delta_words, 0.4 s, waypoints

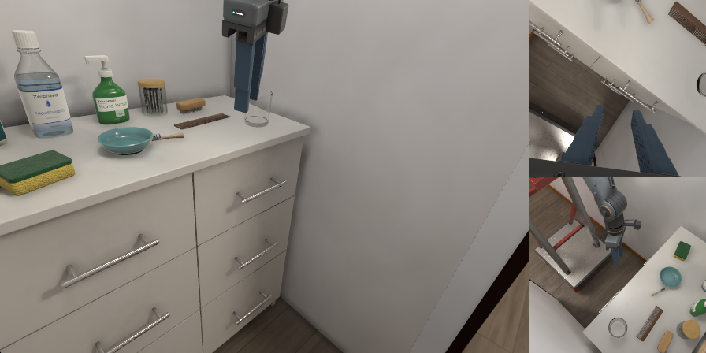R -22 133 519, -6 97 25, 31 -22 92, 40. Camera 492, 4 49 87, 100 -7 0

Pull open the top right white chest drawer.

R right 36 down 66 away 29 tipaway 10 ccw 24 tipleft 1
